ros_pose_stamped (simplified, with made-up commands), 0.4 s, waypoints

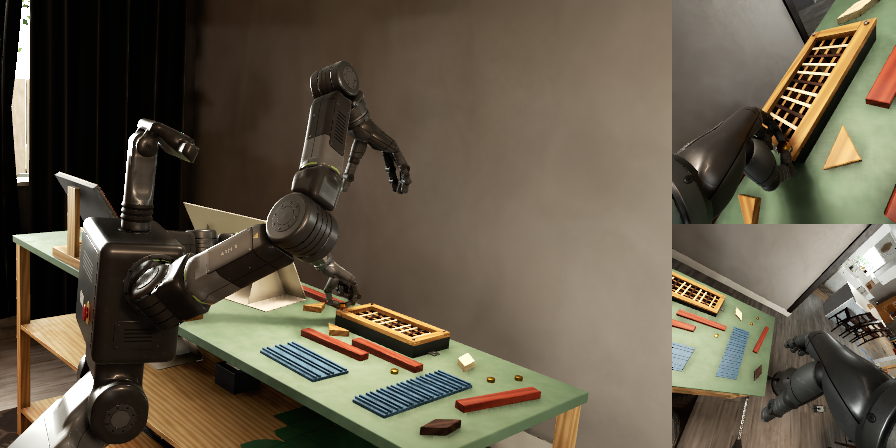R 423 -273 1362, 0 0 -100, 100 0 0, 96, tips 15 -12 123, 21 106 124, 4 106 125, -13 107 122, -28 104 102. L 667 298 916, 3 0 -100, -98 21 -3, 6, tips 18 -32 106, 18 -61 108, 7 -45 63, -10 -43 55, -22 -42 51. Base. Camera -291 -1600 1572, 43 88 -19, 90 -42 7
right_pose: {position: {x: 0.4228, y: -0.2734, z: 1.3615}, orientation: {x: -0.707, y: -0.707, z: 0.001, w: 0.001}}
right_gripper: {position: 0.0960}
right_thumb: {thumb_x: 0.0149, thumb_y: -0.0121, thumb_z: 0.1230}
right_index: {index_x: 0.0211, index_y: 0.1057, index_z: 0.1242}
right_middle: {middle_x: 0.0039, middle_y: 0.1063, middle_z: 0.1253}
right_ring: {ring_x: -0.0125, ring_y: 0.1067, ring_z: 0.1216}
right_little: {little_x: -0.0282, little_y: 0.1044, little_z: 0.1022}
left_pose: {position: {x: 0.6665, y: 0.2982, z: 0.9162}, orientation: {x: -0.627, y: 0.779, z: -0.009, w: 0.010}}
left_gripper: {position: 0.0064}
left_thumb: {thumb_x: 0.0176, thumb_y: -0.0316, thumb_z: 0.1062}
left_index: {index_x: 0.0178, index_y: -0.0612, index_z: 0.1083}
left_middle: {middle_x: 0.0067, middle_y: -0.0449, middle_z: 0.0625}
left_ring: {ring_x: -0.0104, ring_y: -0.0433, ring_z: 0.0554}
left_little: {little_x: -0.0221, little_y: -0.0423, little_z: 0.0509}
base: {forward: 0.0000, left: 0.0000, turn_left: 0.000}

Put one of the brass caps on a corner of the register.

right_pose: {position: {x: 0.4231, y: -0.2744, z: 1.3612}, orientation: {x: -0.707, y: -0.707, z: 0.000, w: 0.001}}
right_thumb: {thumb_x: 0.0149, thumb_y: -0.0120, thumb_z: 0.1231}
left_pose: {position: {x: 0.6658, y: 0.2966, z: 0.9128}, orientation: {x: -0.628, y: 0.778, z: -0.008, w: 0.009}}
left_gripper: {position: 0.0000}
left_thumb: {thumb_x: 0.0171, thumb_y: -0.0346, thumb_z: 0.1042}
left_index: {index_x: 0.0189, index_y: -0.0541, index_z: 0.1050}
left_middle: {middle_x: 0.0067, middle_y: -0.0449, middle_z: 0.0624}
left_ring: {ring_x: -0.0106, ring_y: -0.0437, ring_z: 0.0551}
left_little: {little_x: -0.0217, little_y: -0.0422, little_z: 0.0509}
base: {forward: -0.0001, left: -0.0001, turn_left: 0.000}
